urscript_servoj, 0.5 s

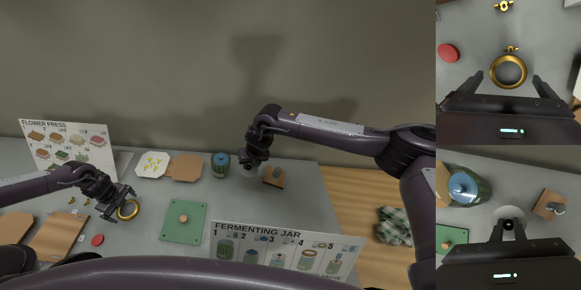R joints 83 27 -99 90 -73 -12 -42, 511 -85 1009, 13 3 -99, 25 -97 0, 21. L joints 53 82 -94 101 -50 -12 0, 325 435 884, 0 0 -100, 97 -25 0, 110. Torso joints 887. Base. Head 6 50. Camera 132 10 1593, 63 6 -77, 10 -100 0
servoj([1.4505, 0.4734, -1.7238, 1.5742, -1.2703, -0.2166, -0.7391]) # right
rq_move(206) # right
servoj([0.9174, 1.4341, -1.6352, 1.7561, -0.8787, -0.2017, -0.0047]) # left
rq_move(0) # left
set_torso([0.887])
set_base([0.000, 0.000, 0.0000])
set_head([0.0991, 0.8796])

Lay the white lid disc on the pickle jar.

servoj([1.5184, 0.0957, -1.7097, 1.1384, -1.3081, -0.0730, -0.9030]) # right
rq_move(253) # right
servoj([0.9175, 1.4350, -1.6353, 1.7588, -0.8789, -0.2032, -0.0034]) # left
set_head([0.1005, 0.8767])
